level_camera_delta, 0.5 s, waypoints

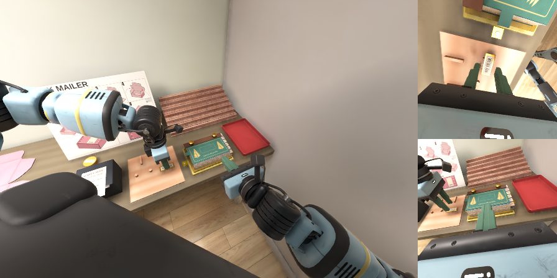R 55 387 261, -39 34 85, 91 -2 42, 0. L -172 465 309, 0 100 0, 41 0 -91, 34. Base. Head 22 47. Camera 515, 0 73 68, 100 0 0

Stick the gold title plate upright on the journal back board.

R500500500 L497524495500500500501 B500500500 E499500
